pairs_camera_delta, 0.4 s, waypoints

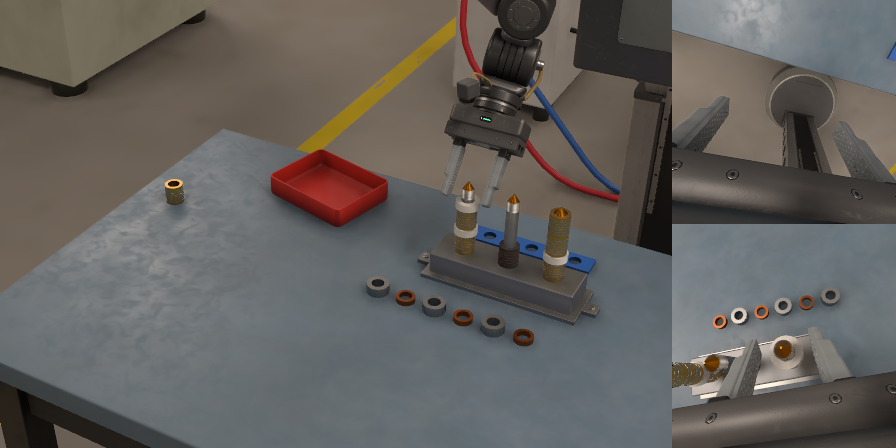R 190 -45 1616, -32 95 -4, -87 -27 42, 51. L 648 -144 1533, 1 83 55, -89 -25 39, 110. Base. Camera 1851, -1 -83 -55

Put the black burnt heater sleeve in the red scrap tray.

R: position x=+13 y=-41 z=-21 grip=-5 | L: position x=+0 y=+0 z=+0 | base forward=+0 left=+0 turn_left=+0.0
